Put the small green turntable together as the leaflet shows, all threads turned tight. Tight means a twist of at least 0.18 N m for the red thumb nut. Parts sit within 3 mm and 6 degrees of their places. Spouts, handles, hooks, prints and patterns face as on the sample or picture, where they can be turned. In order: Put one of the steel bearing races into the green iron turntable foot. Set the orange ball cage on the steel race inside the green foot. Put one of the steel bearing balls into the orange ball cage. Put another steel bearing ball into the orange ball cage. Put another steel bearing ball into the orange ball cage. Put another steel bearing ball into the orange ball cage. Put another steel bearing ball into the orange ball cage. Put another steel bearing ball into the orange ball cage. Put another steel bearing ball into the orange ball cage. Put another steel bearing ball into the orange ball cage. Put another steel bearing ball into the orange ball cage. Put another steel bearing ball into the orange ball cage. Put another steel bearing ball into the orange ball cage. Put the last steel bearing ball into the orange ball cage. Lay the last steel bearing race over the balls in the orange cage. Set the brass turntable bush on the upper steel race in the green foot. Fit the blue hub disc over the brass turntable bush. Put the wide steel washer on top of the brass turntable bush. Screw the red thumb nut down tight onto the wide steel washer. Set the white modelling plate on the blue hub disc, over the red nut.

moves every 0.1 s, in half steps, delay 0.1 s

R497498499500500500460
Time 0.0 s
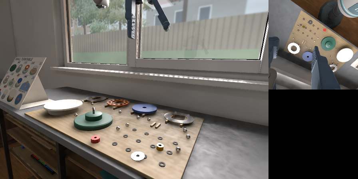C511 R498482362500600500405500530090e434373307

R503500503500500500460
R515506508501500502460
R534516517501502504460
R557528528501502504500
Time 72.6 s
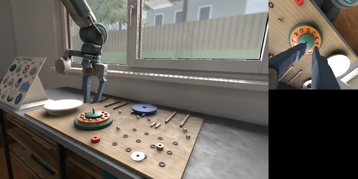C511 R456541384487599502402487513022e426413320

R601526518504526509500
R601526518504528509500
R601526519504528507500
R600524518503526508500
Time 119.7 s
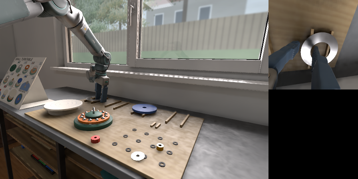C511 R444559457485598513428480567042e429452366

R500498497499500499494
R500498497500500500489
R500498497503500503500
R500496497506502506496
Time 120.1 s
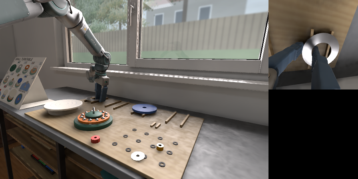C511 R444559457486598513428480567031e429452366

R500496497506500506500
R500496497504500504500
hold
R500498497500500500497
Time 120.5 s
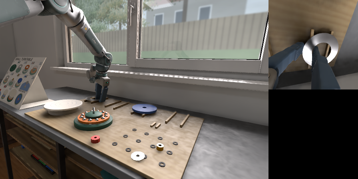C511 R444559457482597517429476566030e430451365

hold
R499498499500500500490
hold
hold
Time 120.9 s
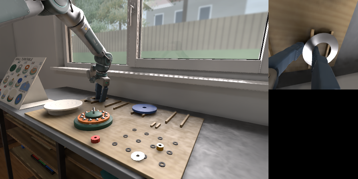C511 R444559457482597517429476566029e430451365

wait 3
R500486497
R501474490
R507460467
R515456439
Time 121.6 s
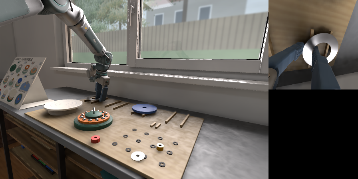C511 R444557456482597516429476566029e430450364

R523462414
R526474399
R527482392499500499500
R527482392
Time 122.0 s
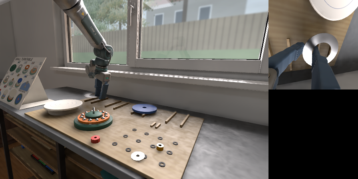C511 R448550441483597517429476566029e431437353

R526482391
R526482391
R528482391497500500500
R528482391
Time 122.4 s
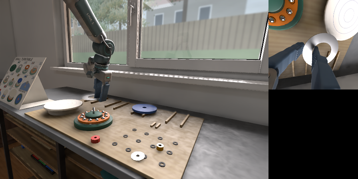C511 R454547419483597517429476566029e432425339

R527482392
R527482392499500499500
R527482395497500497500
R524484401
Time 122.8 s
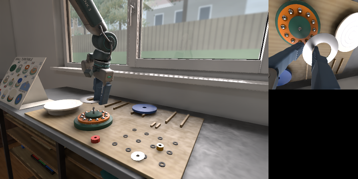C511 R460544397484597517429477566029e432417326

R520486416
R515488433
R511496457
R505504477
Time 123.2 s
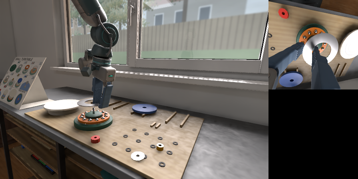C511 R465541379484598516429478567029e431413315

hold
R497500497
hold
R499496499
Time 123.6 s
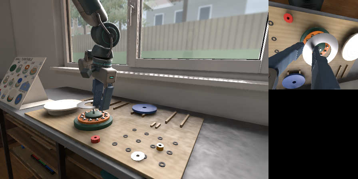C511 R465543376484598515429478567029e431413314

hold
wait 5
R497498500
hold
hold
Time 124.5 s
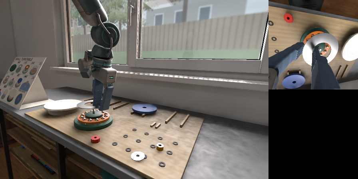C511 R465543376485598515429478567029e431413314

hold
R496506499
R496516499499500499500
R499524499497500497500
R499524499
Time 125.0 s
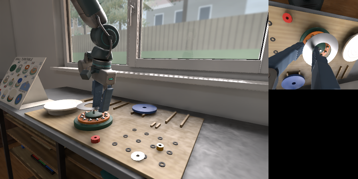C511 R465545376485598515429479567029e432413316

R499520499
R497516497
R499514499
R499510499
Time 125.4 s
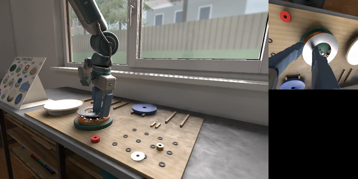C511 R465550376486598514428480567029e434415319

R499504499
hold
hold
R499496499500500500506
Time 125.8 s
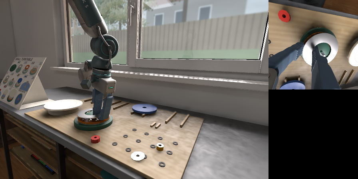C511 R465552376486598514428480567029e435416320

hold
R497498500500500500510
hold
hold
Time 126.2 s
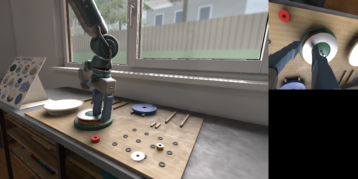C511 R465551377486598514428480567039e435416320

hold
hold
R497498497500500500490
hold
R499498499
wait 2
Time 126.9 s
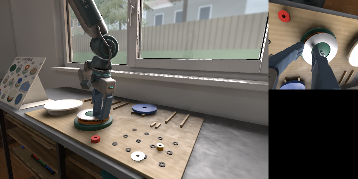C511 R465552377486598514428480567029e435416320

R499498499501500499505
hold
hold
hold
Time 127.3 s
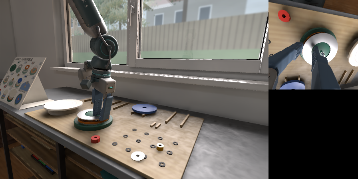C511 R465552376486598514428480567034e435416320

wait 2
R500486497
R504476496500504500493
R521474484499516499500
R542482471499532499500
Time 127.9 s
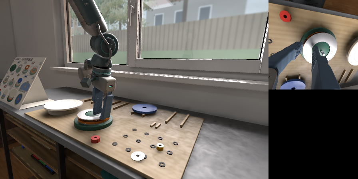C511 R466549376486598514429480568034e434415318

R567492458497548497500
R584502449497558498500
R591506445497564498500
R591508443496566498500
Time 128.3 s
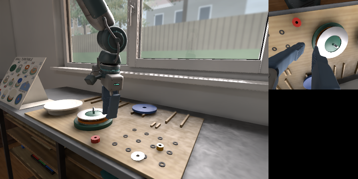C511 R478548369492598516453482586027e437414314

R592508442494568498500
R592508442494568499500
R591508442494566497500
R590506443496564498500
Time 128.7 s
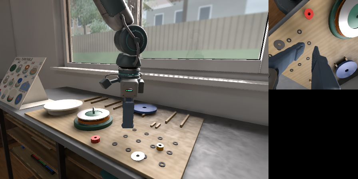C511 R498550357499599515498485599027e445416310

R580506448496558499500
R569506455496550499500
R555504464497540499500
R542504472497532499500
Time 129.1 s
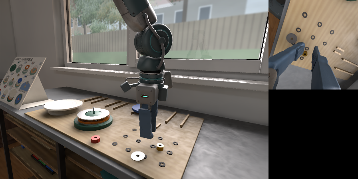C511 R515552347504599512539488591027e453420308

R525508482497520499500
R512512493499510498500
hold
hold
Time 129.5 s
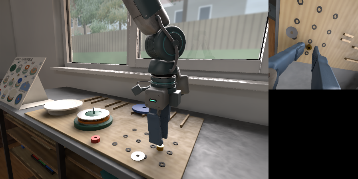C511 R521554343506599510553489584027e457422308

hold
hold
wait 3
R499506498
R499516498
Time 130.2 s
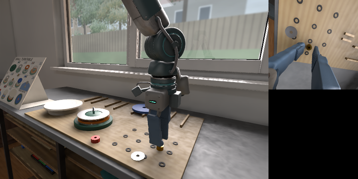C511 R521554343506599510553488584027e457422308

R499522498
R498522497
R498518497
R499514498500500500500
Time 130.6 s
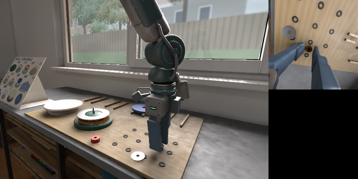C511 R522559343506599510553488584027e459424309

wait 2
R497500499
hold
R497500499500500500486
hold
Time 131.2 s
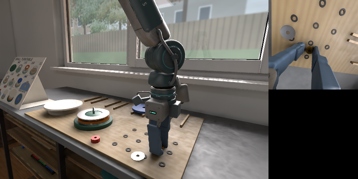C511 R522561343506599510553488584027e460425309

hold
hold
hold
hold
R497500499500500500494
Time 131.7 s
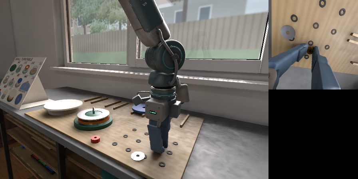C511 R522561343506599510553489584019e461425309

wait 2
R496488501
R491474504
R469464518
R444462535
R422466552
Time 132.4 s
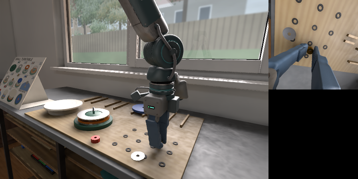C511 R519557344506599510553489584019e457423309

R412472558
R407476562
R407476562
R407476562
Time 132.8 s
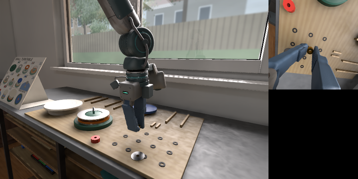C511 R502551356507599509553489584019e445417312

R408476563
R407476562
R408476561
R410476559
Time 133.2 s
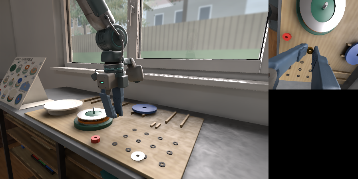C511 R484547369507599509553489584019e434413315

R413478557
R425480550
R442484539
R463494524
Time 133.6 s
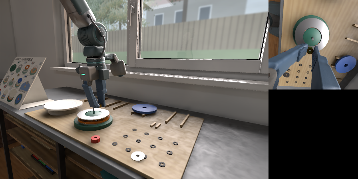C511 R466543380507599509553489584019e426412316

R480504513
hold
R497502499
hold
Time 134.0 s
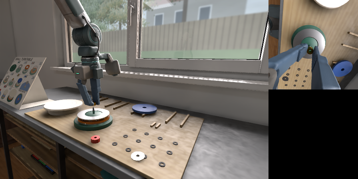C511 R461543384506599509553489584019e424412318

hold
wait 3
R499502498
R501506497501500497500
R501508497
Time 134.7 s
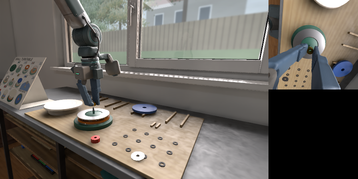C511 R461543384506599510553489584019e424412318

R498506497
R498506497
R499506498
hold
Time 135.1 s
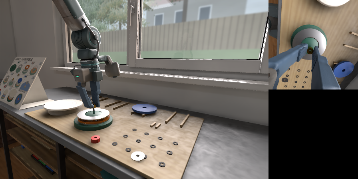C511 R461545383507599510553488584019e424412319

hold
hold
R499504498
R499512498
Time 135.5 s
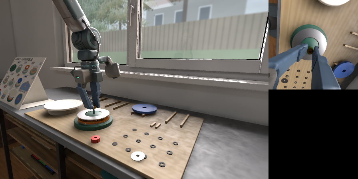C511 R461546384507599510553488584019e425413319

R499518498
R499518498
R499516498
R499512498
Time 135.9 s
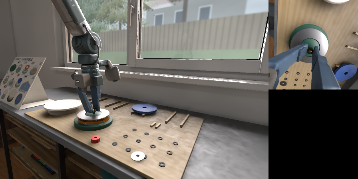C511 R461550384507599510553488584019e426414322

R499506498
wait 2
R497498499500500500510
R497498499500500500508
hold
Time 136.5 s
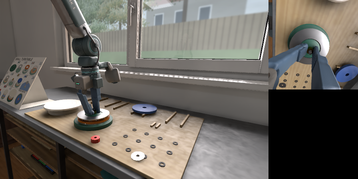C511 R461552384507599510553488584019e427415323

R499498498
hold
hold
R500486500
R501470502
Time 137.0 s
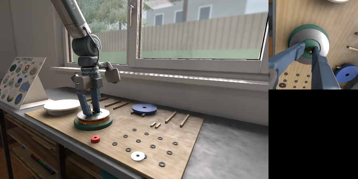C511 R461552384507599510553488584027e427415323

R507444503500496500500
R515428505500490500493
R547444515500468500500
R581478525500448500500
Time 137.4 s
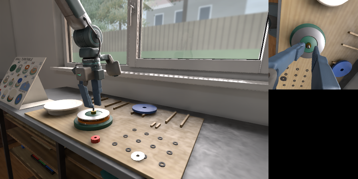C511 R463542384506599510550488586027e424412318

R603506532500436500500
R607512531502432499500
R605514530502430499500
R605514530502430500500
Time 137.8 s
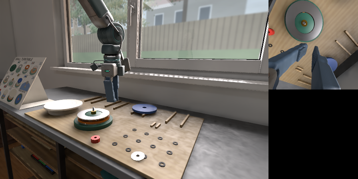C511 R482541391502599512511488599020e435417323

R604514531502430500500
R603514530502430498500
R603514532502432499500
R602514531503434499500
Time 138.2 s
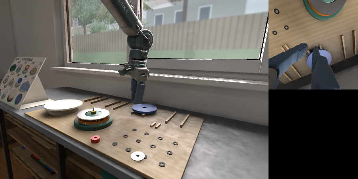C511 R504544397495599512462487592020e451429331

R594512527500438500500
R582510522500444500500
R565508520501454498500
R550508516501466499500
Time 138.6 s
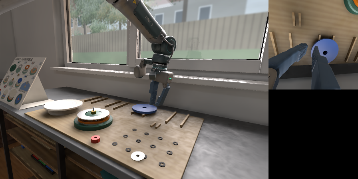C511 R524547403489599508426486566020e466446338

R530510509502480499500
R515512504502490499500
R503506501
hold
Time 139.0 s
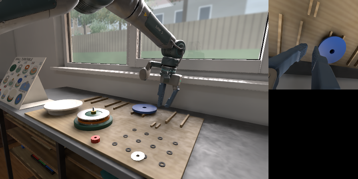C511 R531550406488599507416486552020e471455341

hold
hold
R498498497
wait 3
R497510499
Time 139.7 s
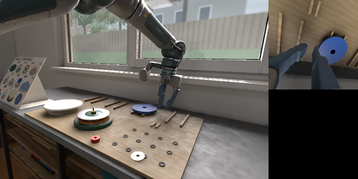C511 R532551406488599508416486552020e471455341

R496522501
R486530504
R474526512
R463514520
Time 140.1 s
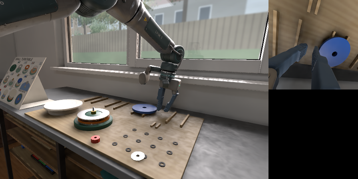C511 R530556406488599507416486552020e472457342

R457502526
R457498526
R459498522
R463498520
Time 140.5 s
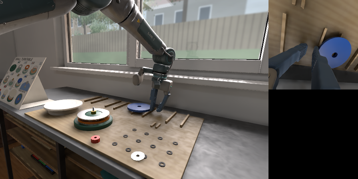C511 R522557411488599507416486552020e468455344

R464494519
R472486516
R477476513502500503530
R471470514511500517500
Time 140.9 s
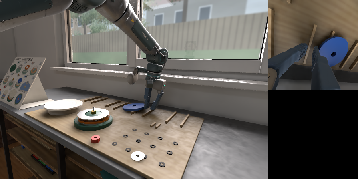C511 R516556415488599508416486552020e464453346

R461472521519500533500
R456476524526500543500
R455482526528500544500
R463490521525500539500
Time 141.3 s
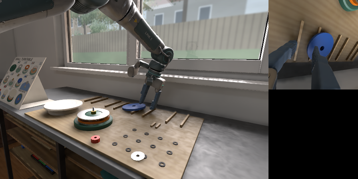C511 R509551420466592520422461549050e467454345

R473500515522500533500
R483502508519500531500
R488496504519500531500
R490486503520500532500
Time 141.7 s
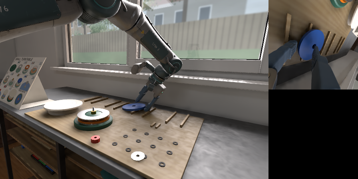C511 R504551423446578533434437541050e473461343

R491480502522500534500
R491476502522500534500
R493474501521500532500
R496472498520500530500
